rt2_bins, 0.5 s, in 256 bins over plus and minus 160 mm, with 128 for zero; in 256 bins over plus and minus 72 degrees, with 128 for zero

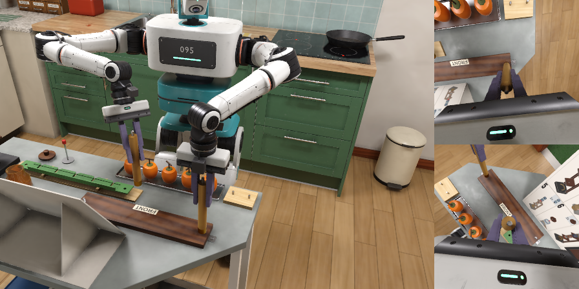R 493 -60 182, 33 27 -91, 63 -78 0, 24. L 584 172 142, 0 0 -100, 7 100 0, 24. Base. Camera 1328 354 806, -83 -17 -53, -22 98 3

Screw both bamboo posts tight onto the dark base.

0 165 39 113 128 128 116 226 128 128 128 128 128 27 226 128 128 128
